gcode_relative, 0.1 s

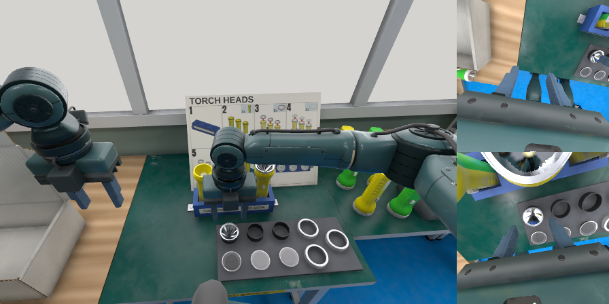R 415 -30 98, 0 -1 -100, 0 -100 1, 58. L 379 216 221, 0 0 -100, -1 -100 0, 52. Base. Head -4 40. Camera 114 -6 550, 76 -5 -64, -7 -100 0

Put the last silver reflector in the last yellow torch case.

T1 G91 G1 X-1.1 Y0.2 Z-10.3
